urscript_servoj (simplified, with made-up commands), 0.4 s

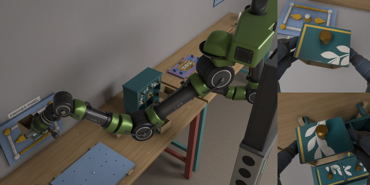R joints -24 -17 115 -43 -82 -47, 476 -148 181, 65 14 -74, 1 98 19, 66, tips 0 -42 145, 12 40 147, -12 43 147. L joints 51 48 80 3 -77 -124, 608 739 502, 67 -9 -74, 2 99 -10, 65, tips 0 40 145, 12 -41 146, -12 -43 146. Torso joints 837. Base. Camera -294 1188 1375, 49 -62 -61, -79 -61 -2
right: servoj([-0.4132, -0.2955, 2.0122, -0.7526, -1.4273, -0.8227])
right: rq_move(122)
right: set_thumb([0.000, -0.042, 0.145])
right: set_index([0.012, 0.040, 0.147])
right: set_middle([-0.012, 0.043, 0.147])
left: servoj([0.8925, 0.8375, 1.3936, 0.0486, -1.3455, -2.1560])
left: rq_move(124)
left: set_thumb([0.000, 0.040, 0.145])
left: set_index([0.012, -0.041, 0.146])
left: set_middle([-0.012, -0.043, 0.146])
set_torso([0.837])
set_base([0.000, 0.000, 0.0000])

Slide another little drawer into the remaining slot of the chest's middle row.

right: servoj([-0.3972, -0.2713, 1.9888, -0.7498, -1.4198, -0.8306])
right: rq_move(152)
right: set_thumb([0.000, -0.016, 0.140])
right: set_index([0.012, 0.018, 0.143])
right: set_middle([-0.012, 0.022, 0.144])
left: servoj([0.8931, 0.8369, 1.3956, 0.0497, -1.3464, -2.1562])
left: rq_move(154)
left: set_thumb([0.000, 0.015, 0.140])
left: set_index([0.012, -0.022, 0.144])
left: set_middle([-0.012, -0.020, 0.143])
set_base([0.000, 0.000, -0.0002])
